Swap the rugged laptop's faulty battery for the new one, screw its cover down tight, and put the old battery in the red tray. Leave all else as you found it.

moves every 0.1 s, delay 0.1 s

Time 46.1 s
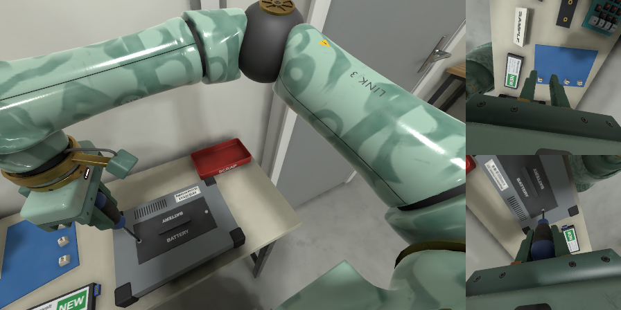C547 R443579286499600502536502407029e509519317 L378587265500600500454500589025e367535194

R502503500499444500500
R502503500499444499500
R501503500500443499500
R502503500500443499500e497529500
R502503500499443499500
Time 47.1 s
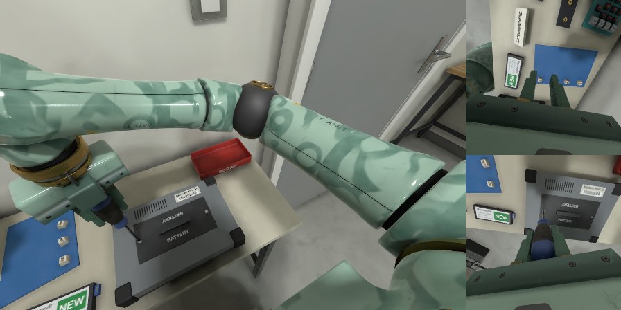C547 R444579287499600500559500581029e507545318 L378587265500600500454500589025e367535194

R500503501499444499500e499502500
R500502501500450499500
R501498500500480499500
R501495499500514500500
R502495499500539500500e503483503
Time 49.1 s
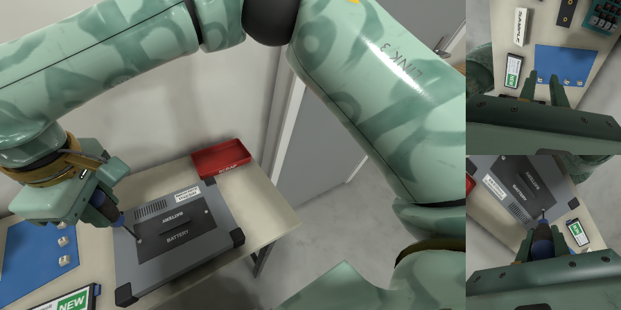C547 R443578287500600502493502400029e509506311 L378587265500600500454500589025e367535194

R500499500500558501500
R500499501499558501500e499492493
R500499501499558501500e501502502
R500500502499554501500e500501501
R500500501500533500500e499500499
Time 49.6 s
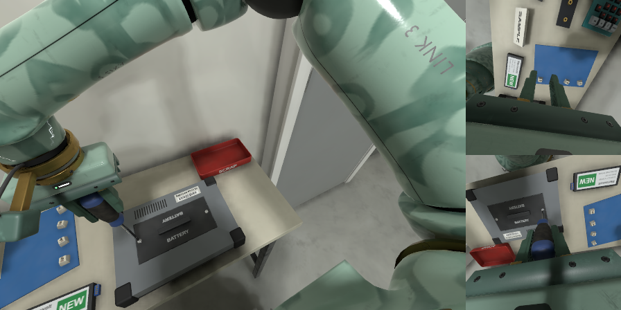C547 R443578287500600501408501462029e509499306 L378587265500600500454500589025e367535194

R501501499500512500500
R501504499
R501505500
R500503500
hold
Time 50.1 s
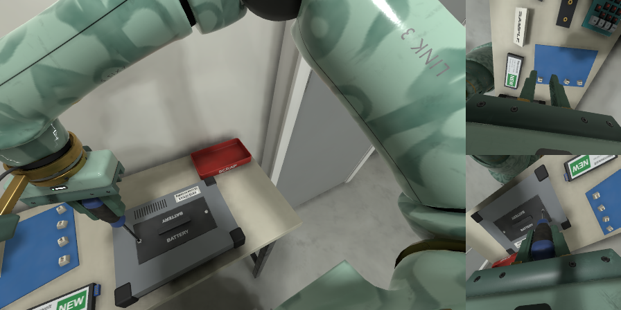C547 R443579287501600500402501481029e508499306 L378587265500600500454500589025e367535194

hold
R500503499501475500500
R500503498501451500500
R501503499500443500500
R501503499500442500500
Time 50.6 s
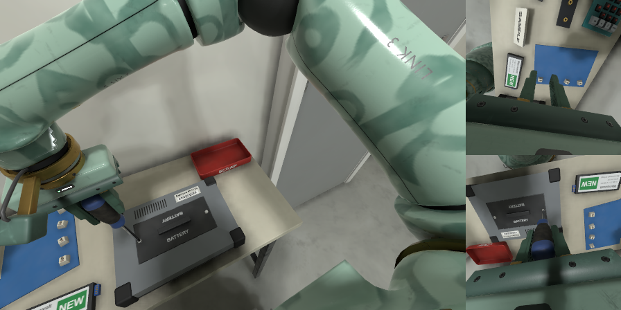C547 R443579287501600502421502439029e508503309 L378587265500600500454500589025e367535194

R501503499500442499500
R501503499500442499500
R502503499500442499500
R502503499500442500500
R502503499500442499500
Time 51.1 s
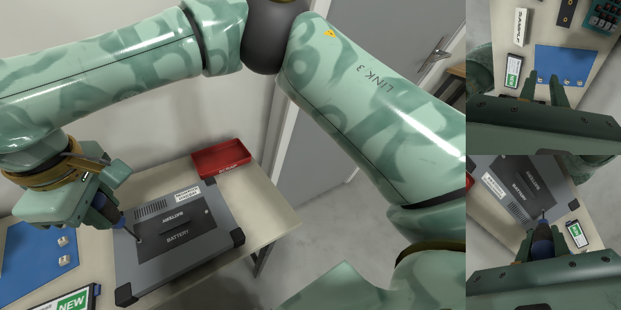C547 R444579286499600502518502402029e509516316 L378587265500600500454500589025e367535194

R502503500500442499500
R502503500499442499500
R502503500499443499500
R502503500500442499500e499530503
R502503501500442499500
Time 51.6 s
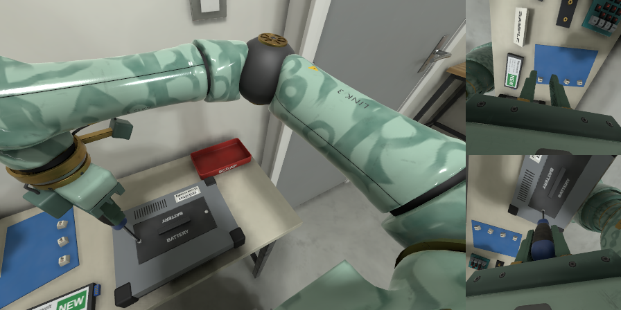C547 R444579287498600501595502470029e509529319 L378587265500600500454500589025e367535194

R501503501500442499500
R501503501500442499500
R501503501500442499500e496528496
R501503501500442499500
R500503501500442499500e497513497
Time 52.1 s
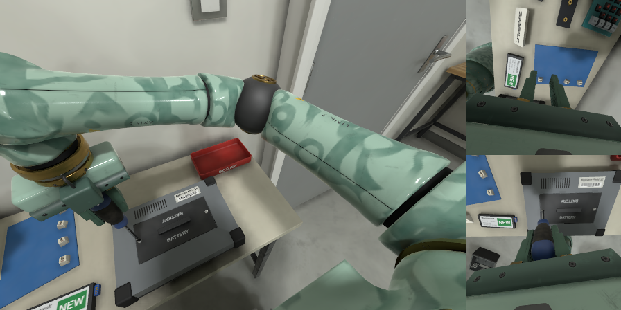C547 R444579287499600500570501571029e508543319 L378587265500600500454500589025e367535194

R500503501500442499500e499501499
R500503501500442499500e499501499
R500501501500448499500
R500495500500476499500
R501487500500509500500
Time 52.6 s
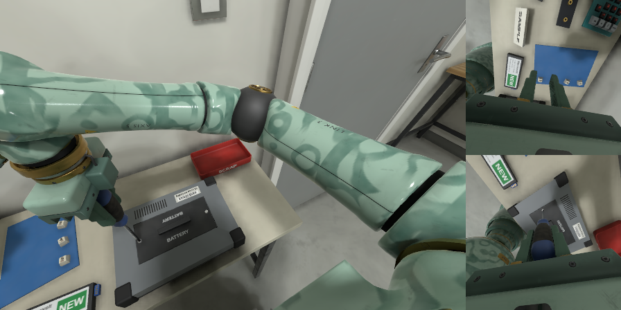C547 R444579288500600499480501598029e506546317 L378587265500600500454500589025e367535194

R503481500500534500500
R505482500500550500500
R507489501500556501500
R511496504500557501500e516476508
R516499506499557501500
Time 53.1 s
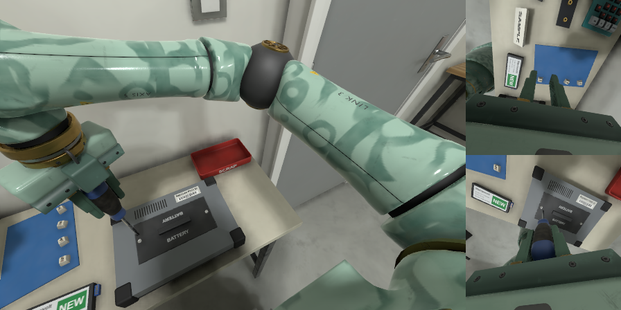C547 R447572288499600500555501583029e510531320 L378587265500600500454500589025e367535194

R520499508499557500500
R524498509499557500500
R526499510500557500500
R527499512500557500500
R528499512499557500500
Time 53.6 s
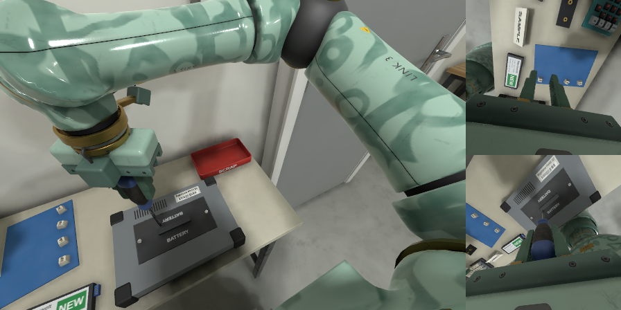C547 R459572294498600500599502488029e523517324 L378587265500600500454500589025e367535194

R528499513499557500500
R528499513500557500500
R528499513500557500500
R527499513499557500500
R524499512499557500500
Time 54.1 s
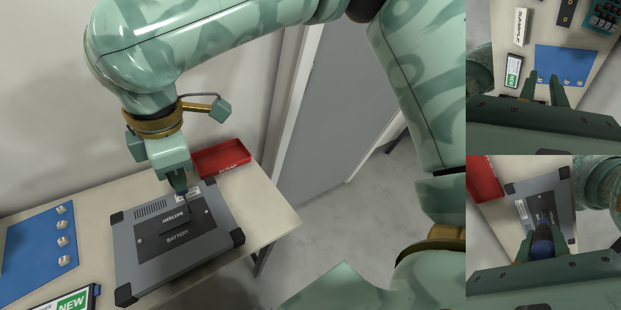C547 R474572301499600501534502406029e540503324 L378587265500600500454500589025e367535194

R522499511500558500500
R519499510500558500500
R516499509500557500500
R511501507499557500500e506486490
R507504504499556501500e502494495
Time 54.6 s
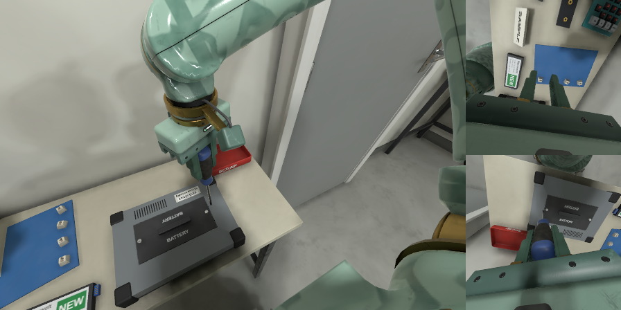C547 R484572307500600501431501427029e551491317 L378587265500600500454500589025e367535194

R503507503500557501500e500501501
R501508502500553500500e497503502
R501505501500533500500e497500500
hold
R500499499
